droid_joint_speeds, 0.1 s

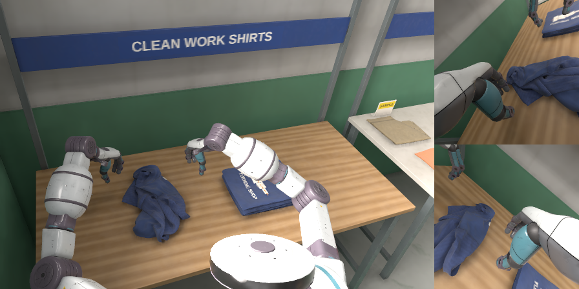R joints 116 31 -58 96 57 -91 41, 852 -63 208, -1 0 -100, 98 22 -1, 67, tips 21 11 154, 30 101 155, 6 96 155. L joints 111 41 -46 74 80 -83 -19, 915 285 182, 0 0 -100, -71 70 0, 43, tips 22 -26 153, 30 -90 154, 6 -90 154. Torso joints 280. Base. Camera -255 331 1262, 72 -31 -62, -34 -94 8

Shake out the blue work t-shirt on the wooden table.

[0.08, -0.07, -0.19, 0.09, -0.14, -0.16, 0.55, 0.56, 0.000, 0.027, 0.001, 0.000, 0.000, 0.000, 0.000, 0.000, 0.000, 0.02, 0.02, -0.17, 0.01, 0.15, 0.09, -0.16, 0.64, 0.000, 0.000, 0.000, 0.000, 0.000, 0.000, 0.000, 0.000, 0.000, 0.000, 0.000, 0.000, 0.00]
